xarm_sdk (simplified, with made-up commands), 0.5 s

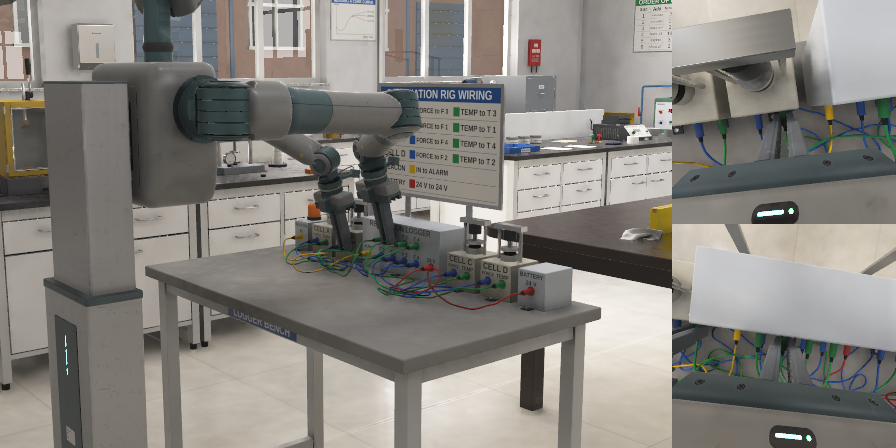R 727 22 97, 26 0 -97, 0 -100 0, 11. L 726 206 50, 27 -1 -96, 0 -100 1, 11. Base. Camera -839 -1772 542, 60 78 -17, 79 -61 -1
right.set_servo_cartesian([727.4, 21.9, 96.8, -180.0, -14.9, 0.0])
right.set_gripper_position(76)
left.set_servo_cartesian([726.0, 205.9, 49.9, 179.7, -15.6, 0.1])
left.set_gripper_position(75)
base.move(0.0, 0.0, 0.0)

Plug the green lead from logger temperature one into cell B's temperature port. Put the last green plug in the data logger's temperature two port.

right.set_servo_cartesian([726.7, 20.5, 97.7, -180.0, -14.9, 0.0])
right.set_gripper_position(193)
left.set_servo_cartesian([723.7, 206.9, 50.8, 179.9, -15.1, 0.0])
left.set_gripper_position(187)
base.move(-0.7, 0.0, 0.0)
